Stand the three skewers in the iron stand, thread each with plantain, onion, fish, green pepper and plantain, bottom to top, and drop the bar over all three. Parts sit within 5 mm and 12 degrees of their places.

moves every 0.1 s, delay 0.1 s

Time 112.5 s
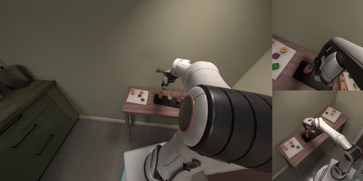C544 R559626397492600502523500597014t524543655i525592656m509564589r485561579l469559572e533533267

R499504499498500500500
R499509498497501501500
R499510499
R499509499
R500509499
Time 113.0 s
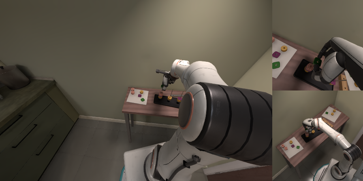C544 R559629396491600499523503597014t524543655i525592656m509564589r485561579l469559572e533533269

R500509499
R500506499
hold
hold
hold
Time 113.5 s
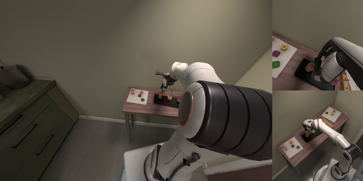C544 R559633396491600500523502597013t524543654i525591655m509564589r485561579l469559572e534533270

R500514499
R500527500
R499533499t501505498i500496500
R500532499
R500523499
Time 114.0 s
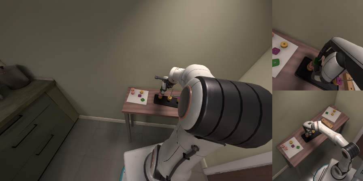C544 R559643396491600499523503597013t524543654i525592656m509564589r485561579l469559572e535534273

R500513499
hold
hold
hold
Rt500503499i500497499
R499501499t500501500i500499500
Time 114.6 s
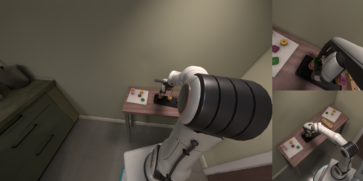C544 R559647396492600500523502597013t524543654i524592656m509564589r485561579l469559572e535534276

Rt500499500i500501500
R500500499t500499500i500502500
R500500499t500498500i500502500
R500498499t500498500i500503500
R500489499t499491502i499507500m500499505r500498503l501498503
R500478500500499500500t499493500m500499508r500499505l500498505
